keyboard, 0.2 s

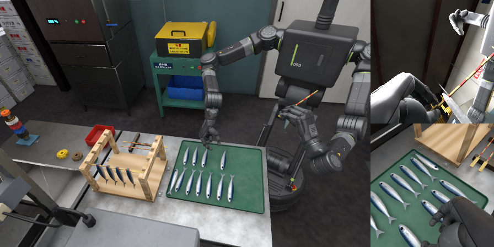R 89 787 680, 47 79 -39, -88 46 -14, 17, tips 15 25 124, 15 69 126, 6 43 74, -10 40 66, -22 39 59. L 351 545 623, -49 17 85, -9 97 -24, 0, tips 16 -39 124, 21 -54 126, 4 -51 125, -13 -48 121, -28 -49 109. Base. Camera 876, -4 68 73, 100 7 0

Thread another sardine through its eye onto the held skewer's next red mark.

R> a34 f14 w6 i1 e7 j10
